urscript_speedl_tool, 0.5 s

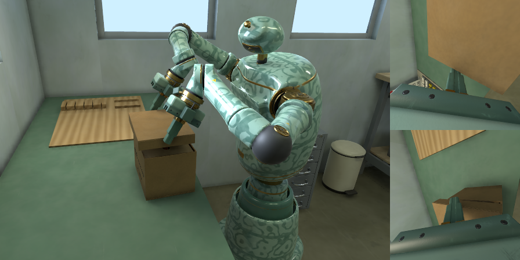R -136 398 1011, -54 84 -6, 79 53 30, 0. L -64 403 779, -47 84 -26, 82 53 21, 0. Base. Camera 617, 2 43 90, 100 -4 0

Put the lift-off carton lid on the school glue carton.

speedl(in_tool([-0.016, -0.002, 0.001, -0.04, 0.05, -0.07]), a=5) # right
rq_move(255) # right
speedl(in_tool([-0.013, 0.012, 0.015, -0.04, 0.04, -0.06]), a=5) # left
rq_move(255) # left
set_base([0.000, -0.001, -0.001])
